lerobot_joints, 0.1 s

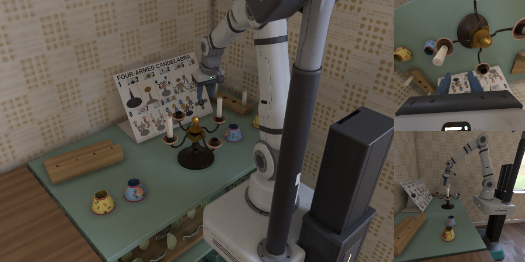R joints 16 13 117 2 37 -7, 525 -132 241, 22 -4 -97, 20 98 0, 40. Torso joints 478. Base. Camera -419 694 928, 64 -53 -56, -64 -77 -1
{"j1.pos": 16.5, "j2.pos": 12.9, "j3.pos": 117.5, "j4.pos": 2.3, "j5.pos": 36.6, "j6.pos": -6.7, "grip.pos": 37, "t1.pos": 477.6, "forward.pos": 0.0, "left.pos": 0.0, "turn_left.pos": 0.0}

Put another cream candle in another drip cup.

{"j1.pos": 21.9, "j2.pos": 18.7, "j3.pos": 110.9, "j4.pos": 1.4, "j5.pos": 39.8, "j6.pos": -6.5, "grip.pos": 37, "t1.pos": 477.5, "forward.pos": 0.0, "left.pos": 0.0, "turn_left.pos": 0.0}
